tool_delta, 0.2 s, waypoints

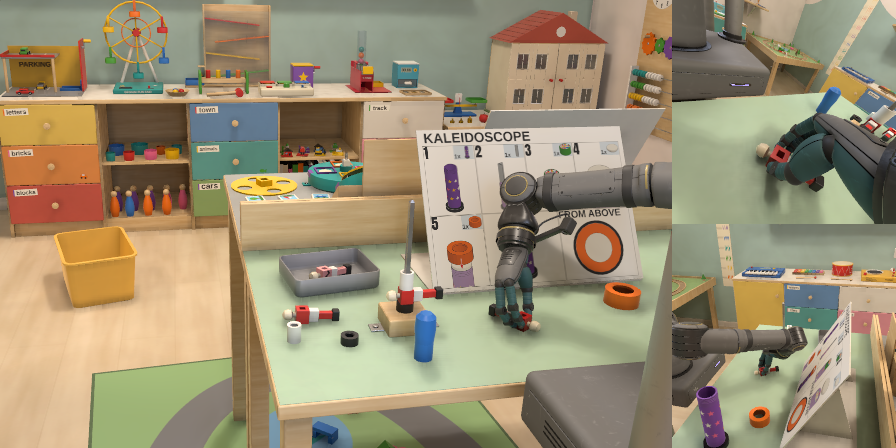R 317 529 1055, 28 92 -29, -71 0 -71, 16, tips 13 26 104, 18 54 105, 3 55 105. Base. Camera 547, 1 34 94, 100 -3 0

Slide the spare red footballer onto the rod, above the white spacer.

R508502478499500502485t501515495i500491497m500494498 B500500500
